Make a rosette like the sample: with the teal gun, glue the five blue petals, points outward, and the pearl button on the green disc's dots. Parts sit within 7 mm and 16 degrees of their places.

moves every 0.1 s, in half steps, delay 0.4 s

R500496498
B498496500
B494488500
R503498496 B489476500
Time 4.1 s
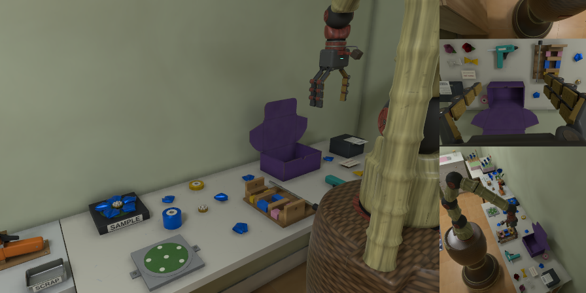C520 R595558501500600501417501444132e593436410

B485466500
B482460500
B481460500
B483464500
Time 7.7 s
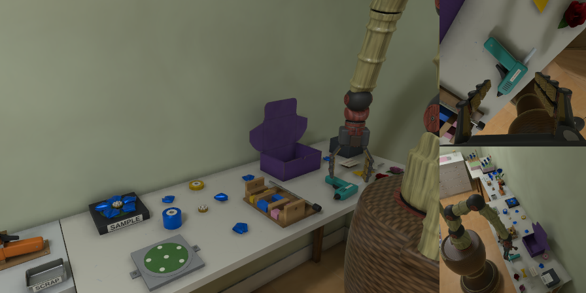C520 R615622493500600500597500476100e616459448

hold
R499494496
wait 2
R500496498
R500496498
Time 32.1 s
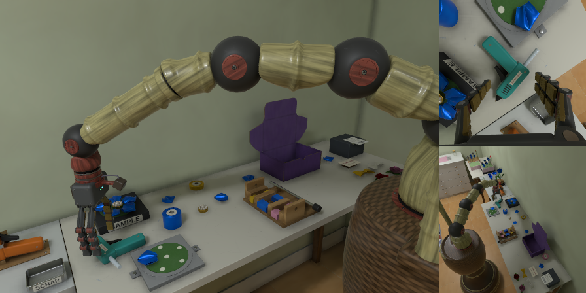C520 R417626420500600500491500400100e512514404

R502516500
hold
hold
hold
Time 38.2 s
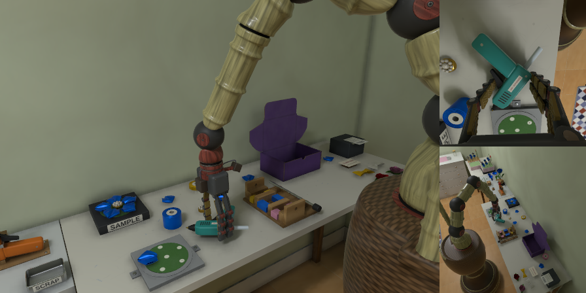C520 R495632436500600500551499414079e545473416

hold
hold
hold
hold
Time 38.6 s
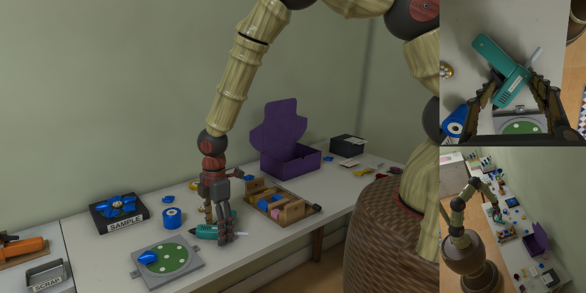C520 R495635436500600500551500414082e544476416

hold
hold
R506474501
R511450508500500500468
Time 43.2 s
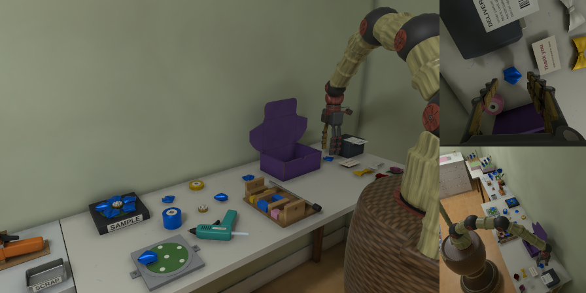C520 R626626574500600500524500403068e622498486

R504538503500504500500
R502548500
R500536502
R500522498
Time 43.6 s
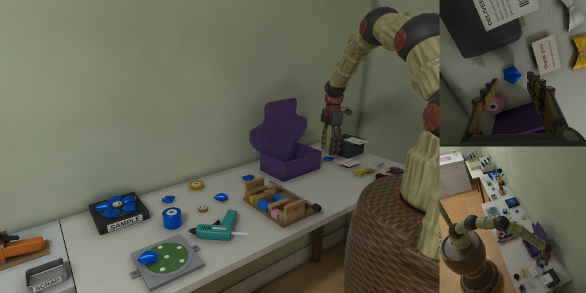C520 R626626574500600500524500403068e622498487

R501510496502500498469
R501500496
R499500496
hold
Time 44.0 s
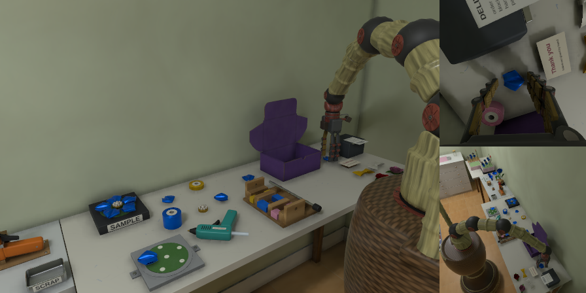C520 R626635575500600499522500403068e622505489

hold
hold
hold
hold
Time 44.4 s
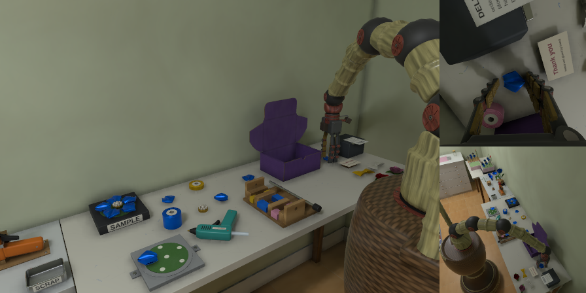C520 R626635575500600501522501403057e622505489

hold
hold
hold
hold
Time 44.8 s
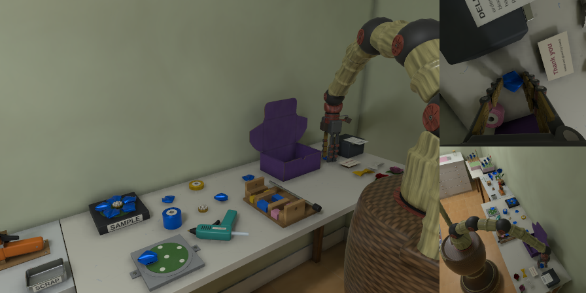C520 R626635575500600501522501403045e622505489

hold
R499480494
R497454491
R488414484500494500500
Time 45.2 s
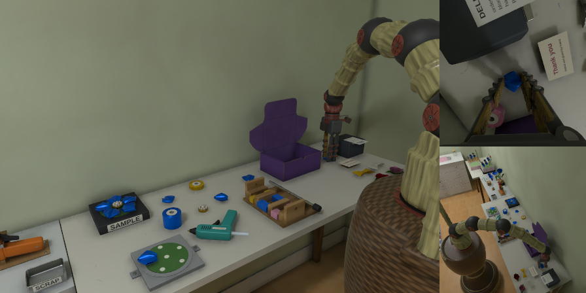C520 R626635575500600501522501403039e622505489

R474390470500490500500
R455386451500486500500
R439402432498482500500
R424432414498482500500
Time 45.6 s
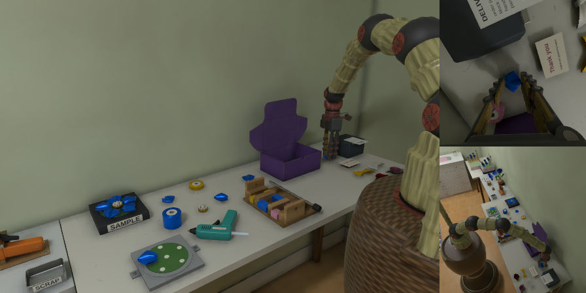C520 R625628573500600500523500403038e622498486

R413456404498482502500
R407476393498482502500
R405482393498482500500
R405488393498482500500
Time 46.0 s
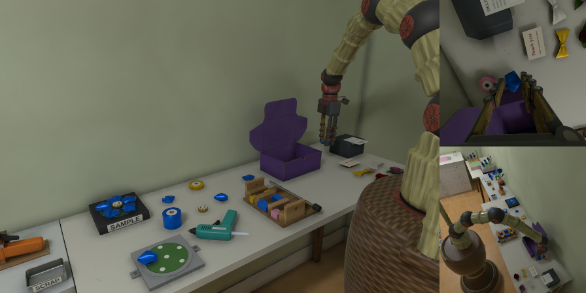C520 R612608559500600501535501406038e616479475

R405492393498484502500
R405494393498484502500
R405496393498484500500
R404498395500482500500
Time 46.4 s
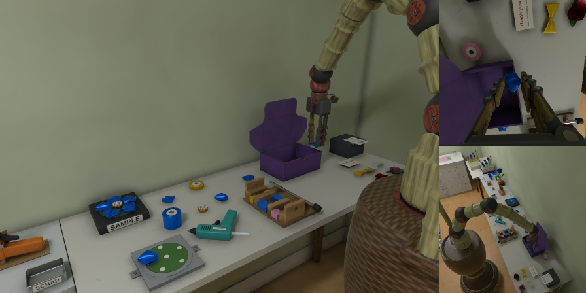C520 R595606541501600501545501411038e606467462

R404502395500484502500
R405504393498484502500
R405504393498484502500
R404504395498484502500
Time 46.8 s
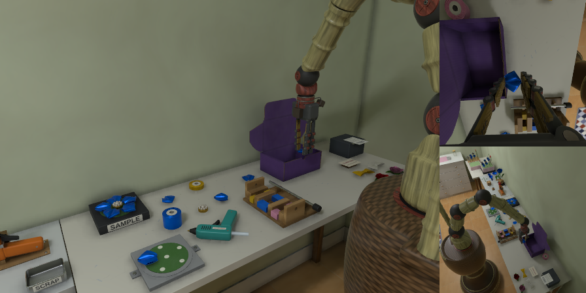C520 R574606517501600501556501417038e597460451

R407506393498484502500
R406506395498484502500
R406508395500484502500
R406508395500484502500
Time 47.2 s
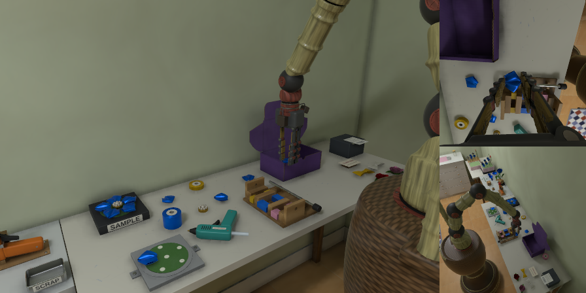C520 R557607499501600501564500423038e588457441

R406508395498484502500
R406508397498484502500
R406510397498484502500
R406510397498484502500
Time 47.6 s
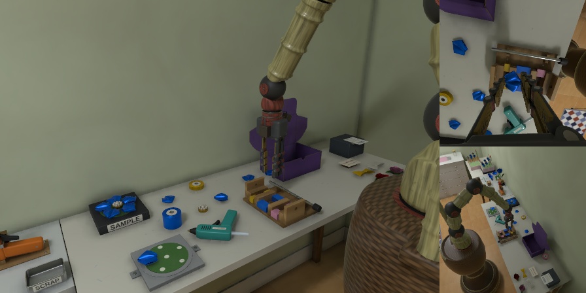C520 R538609478501600501572501430038e579456431

R406510395498484502500
R406510397498484502500
R406512395498484502500
R406514397498484502500
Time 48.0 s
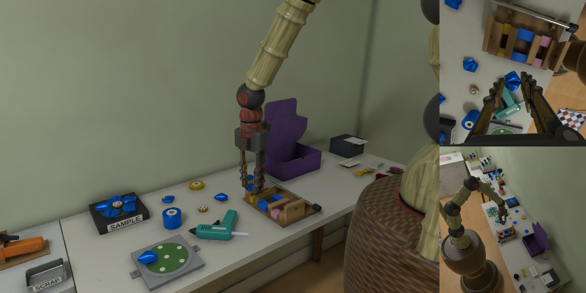C520 R519612458501600501579500439038e568458422

R406516397500484502500
R406518397499484504500
R406522397497484504500
R411526402498484502500
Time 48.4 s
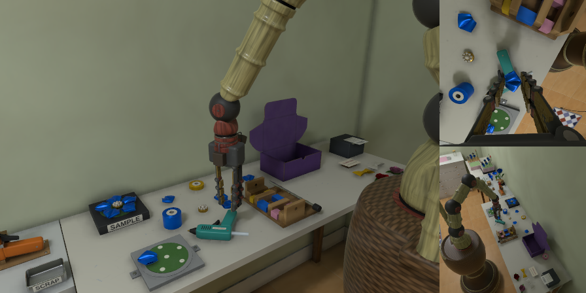C520 R500614437501600501585499448038e557461412

R420528411498484502500
R439528434498488502500
R462524458498492502500
R483514479
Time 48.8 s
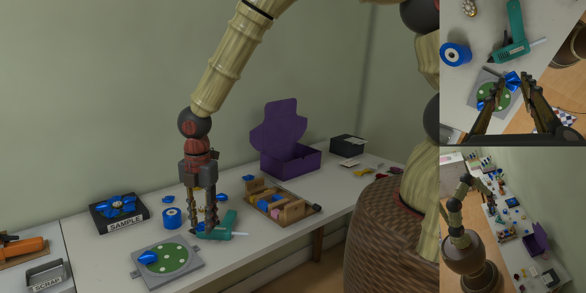C520 R481619417501600501590499457038e545468402

hold
hold
R504496501500500502500
hold
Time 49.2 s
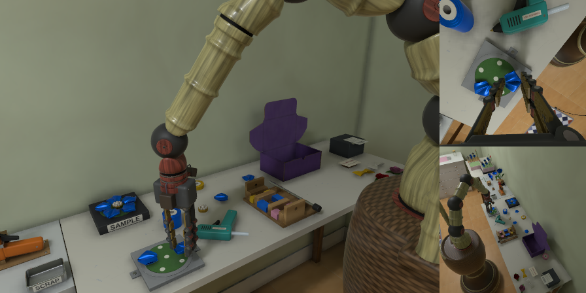C520 R472624407501600500593499463038e538475397

hold
R500516500
R500532500
R502540498
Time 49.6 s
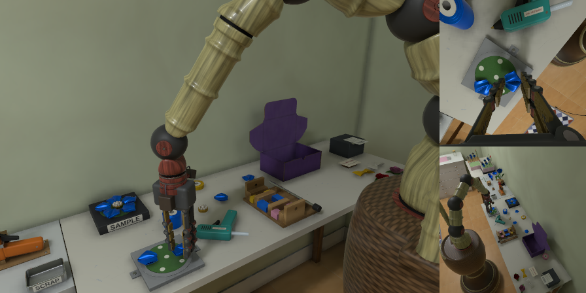C520 R472624407500600500593500463038e538474397

R500528498500500502518
R502514498
hold
hold
